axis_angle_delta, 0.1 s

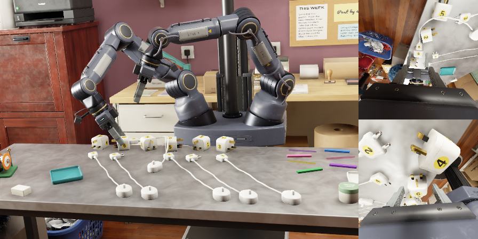R 451 -340 41, -16 48 -86, -95 -31 0, 74. L 430 -272 189, 13 -40 -91, 95 31 0, 56. Camera 1940 282 526, -93 -25 -26, -24 97 -7

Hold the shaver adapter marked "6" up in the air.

right position: -0.2 0.7 -1.1; rotation: -0.38 -0.73 -0.56 0.1
left position: 0.0 0.0 0.0
